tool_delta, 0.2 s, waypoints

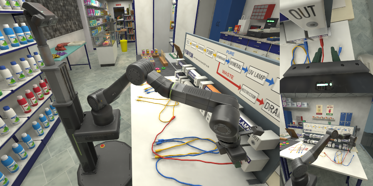R 347 512 325, 41 91 -1, -2 0 -100, 30. Base. Camera 635, -2 51 86, 100 5 0

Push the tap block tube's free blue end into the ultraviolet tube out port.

R483539497491497522504 B500500500
